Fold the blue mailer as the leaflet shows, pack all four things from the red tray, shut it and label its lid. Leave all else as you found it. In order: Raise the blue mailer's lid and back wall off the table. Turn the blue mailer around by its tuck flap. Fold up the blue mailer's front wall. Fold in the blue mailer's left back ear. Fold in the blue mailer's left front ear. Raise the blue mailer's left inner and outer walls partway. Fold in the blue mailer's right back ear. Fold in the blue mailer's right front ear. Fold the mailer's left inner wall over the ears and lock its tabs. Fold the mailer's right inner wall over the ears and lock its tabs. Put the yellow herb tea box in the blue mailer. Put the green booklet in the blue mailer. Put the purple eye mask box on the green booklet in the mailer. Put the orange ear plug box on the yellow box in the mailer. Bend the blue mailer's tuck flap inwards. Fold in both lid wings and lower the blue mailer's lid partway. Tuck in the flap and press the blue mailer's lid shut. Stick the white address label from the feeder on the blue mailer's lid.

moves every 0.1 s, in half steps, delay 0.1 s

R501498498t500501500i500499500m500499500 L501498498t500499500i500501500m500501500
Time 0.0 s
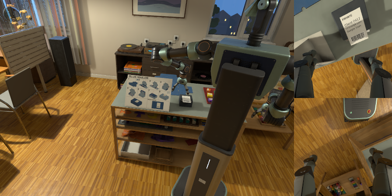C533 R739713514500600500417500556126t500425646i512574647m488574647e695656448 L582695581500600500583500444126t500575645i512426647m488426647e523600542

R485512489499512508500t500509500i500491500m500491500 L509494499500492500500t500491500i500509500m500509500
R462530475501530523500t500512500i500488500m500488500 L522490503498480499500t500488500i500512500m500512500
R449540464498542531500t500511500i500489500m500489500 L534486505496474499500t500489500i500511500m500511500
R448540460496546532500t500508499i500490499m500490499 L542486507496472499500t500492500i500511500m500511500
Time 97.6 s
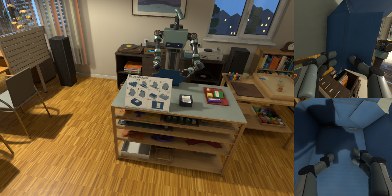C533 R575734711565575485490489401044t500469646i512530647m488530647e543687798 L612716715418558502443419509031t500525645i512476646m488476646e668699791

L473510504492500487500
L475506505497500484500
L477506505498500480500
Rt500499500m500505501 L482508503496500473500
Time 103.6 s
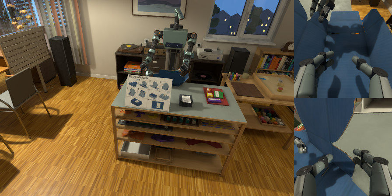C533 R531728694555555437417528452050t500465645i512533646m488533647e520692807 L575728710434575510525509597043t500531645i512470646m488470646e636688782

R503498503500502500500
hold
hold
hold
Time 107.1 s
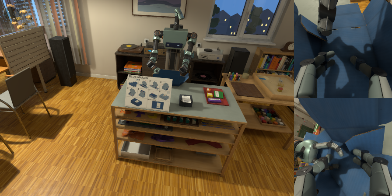C533 R557723706570559459429566474050t500466645i512533646m488533646e532695807 L575734710434575508525512596037t500527644i512471646m488473645e636687781

R497498501
R479492518492500504500 Lm500498502
R459486535485500508500
R445486541477498512500i500501500
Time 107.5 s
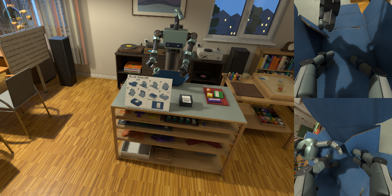C533 R554722708568559457428563472050t500466645i512532647m488533646e531696809 L575734710434574508526512596038t500527644i512471646m488473645e636687781

R437486532475498513500 L504526508
R429480513477498513500
R428470494479500512500 Lt500504501
R452476491487500508500
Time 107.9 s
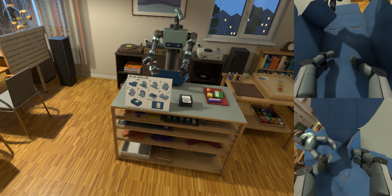C533 R540718713563557447423550461050t500466645i512533647m488533646e522701819 L575734710434575508525512596037t500527644i512471646m488472645e636688782

R485490495
hold
hold
hold
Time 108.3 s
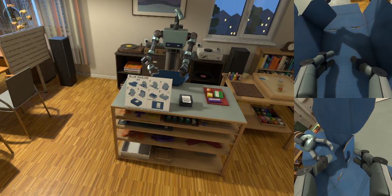C533 R536715712562556445422547459050t500466645i512533647m488533646e518700819 L575734710434575508525512596038t500527644i512471646m488473645e636688782

R500502500
R499504497
R499504497
hold
R501502498
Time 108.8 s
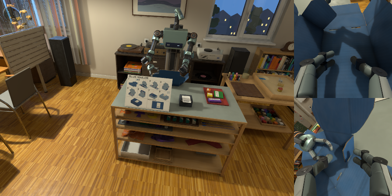C533 R536716712562556445422547459050t500466645i512533647m488533646e518700819 L575734710434575508525512596038t500527644i512471646m488473645e636688782

hold
hold
R488514538517514487500
R475526578533528475500
R470524598538532473500
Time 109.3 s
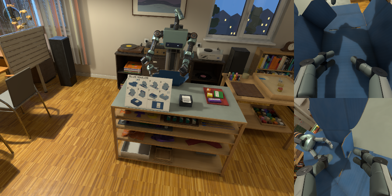C533 R534718718562557446422555469050t500466645i512533647m488533646e517701822 L575734710434574508525512596038t500527644i512471646m488473645e636688782

R474518599536528474500
R482516599531524476500
R493514599530522478500
R510512600533522477500
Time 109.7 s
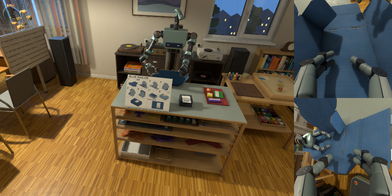C533 R529722742561560448432573505050t500466645i512533647m488533646e504703849 L575734710434575508525513596038t500527644i512471646m488473645e636688782

R528508587533522477500
R555508537533522477500
R571508487532520479500
R550504474521512488500
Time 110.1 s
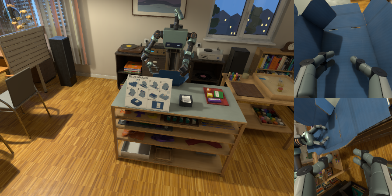C533 R537724753563561452446579530050t500466645i512533647m488533646e503704859 L575734710434575507525513596037t500527644i512471646m488472645e636687781

R519500487
R501500498
L504526508
hold
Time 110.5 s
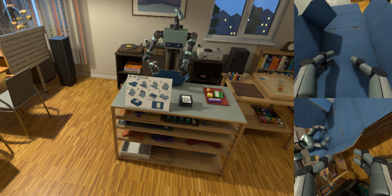C533 R541724751563562453450578537050t500466645i512533647m488533646e511707854 L575734710434575508525513596038t500527644i512471646m488473645e636687781

hold
hold
R501498496
hold
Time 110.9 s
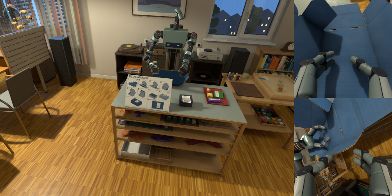C533 R541724750563562453450578536050t500466645i512533647m488533646e512707854 L575734710434575508525513596038t500527644i512471646m488473645e636687781

hold
hold
R495490477501498498500
R490478455501494498500
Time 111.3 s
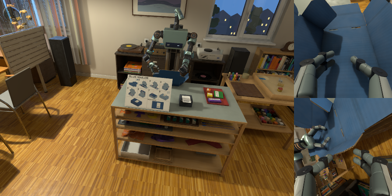C533 R541724750563562453450578537050t500466645i512533647m488533646e512707854 L575734710434575508525513596038t500527644i512471646m488473645e636687781

R496474440500490500500
R507478433500486500500i500500499
R515482421500484500500i500499499
R522486413500484500500
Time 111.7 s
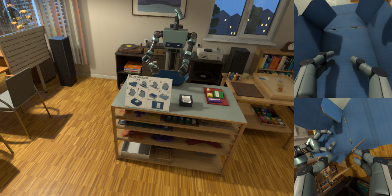C533 R541719735568561460447579531051t500466645i512535647m488533646e516705832 L575734710434575508525513596038t500527644i512471646m488473645e636687781

R539492431500484500500
R555500461499484502500i500498500
R559508486499486502500
R558512498500488500500
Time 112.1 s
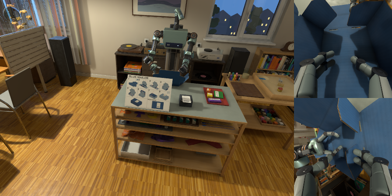C533 R550718725572561468444579525051t500466645i512533646m488534646e523701820 L574734710434575508525512596038t500528644i512471646m488473645e636688782

R552516508500490500500m500499500
R542516514500494500500i500501500
R524510510m500499500
Rm500499500
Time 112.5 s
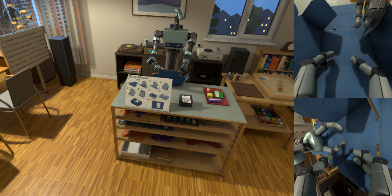C533 R560721727574561472443579522050t500466645i512533646m488533646e531702819 L575734710434575508525513596038t500527644i512471646m488473645e636688782

R500502500
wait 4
Rm500500501
hold
R497498497
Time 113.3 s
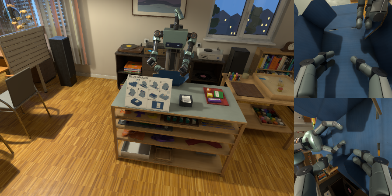C533 R560721727574561472443579522050t500466645i512533646m488532647e532703819 L575734710434575508525513596038t500527644i512471646m488473645e636688782

R474490489500504500500
R447480481500510500500
R431478486500514500500
R427482499500516500500
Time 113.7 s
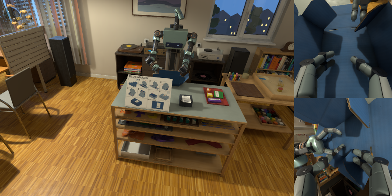C533 R553718725572561469444579525050t500466645i512533646m488533647e528702818 L575734710434575508525512596038t500527644i512471646m488473645e636688782

R430484521500516500500m500500499
R443488540500514500500
R467494531500508500500
R491498510m500501500
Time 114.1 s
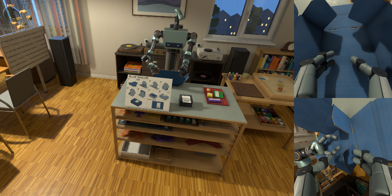C533 R539715730568561461447579530050t500466645i512533646m488532646e514702827 L575734710434575508525513596038t500527644i512471646m488473645e636688782

hold
hold
R502500501
R501500504 L506526513 B502500500
